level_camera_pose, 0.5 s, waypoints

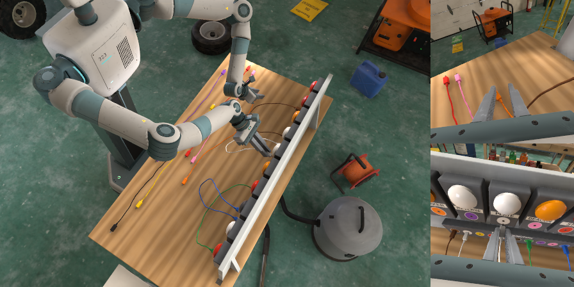R 195 1236 600, 60 71 -37, -52 0 -85, 14. L 208 1392 1017, 58 71 41, 58 0 -82, 32. Base. Camera 1446, -2 89 46, 100 2 0
R549809400560571463448500415014 L552848504558571541558500418032 B500500500

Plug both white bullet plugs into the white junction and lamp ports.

R555809396560571463447500415000
